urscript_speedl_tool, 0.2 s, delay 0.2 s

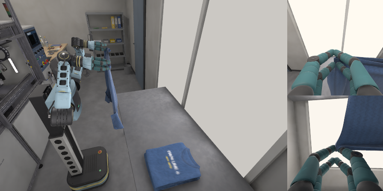R -210 283 742, 95 22 22, -22 0 97, 0, tips 19 -3 131, 19 7 133, -19 3 132, -19 -6 132. L -331 283 1165, 92 22 31, 32 -1 -95, 0, tips 18 2 131, 19 -7 133, -19 -5 133, -19 10 132. Base. Camera 1810, 0 56 83, 100 -1 0

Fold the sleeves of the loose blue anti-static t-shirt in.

speedl(in_tool([0.123, 0.003, 0.047, 0.00, 0.14, -0.01]), a=5) # right
rq_move(255) # right
set_thumb([0.000, 0.000, 0.000]) # right
set_index([0.000, 0.000, 0.000]) # right
set_middle([0.000, 0.000, 0.000]) # right
set_ring([0.000, 0.000, 0.000]) # right
speedl(in_tool([-0.122, -0.006, 0.053, 0.00, -0.15, 0.00]), a=5) # left
rq_move(255) # left
set_thumb([0.000, 0.000, 0.000]) # left
set_index([0.000, 0.000, 0.000]) # left
set_middle([0.000, 0.000, 0.000]) # left
set_ring([0.000, 0.000, 0.000]) # left
set_base([0.000, 0.000, 0.00])
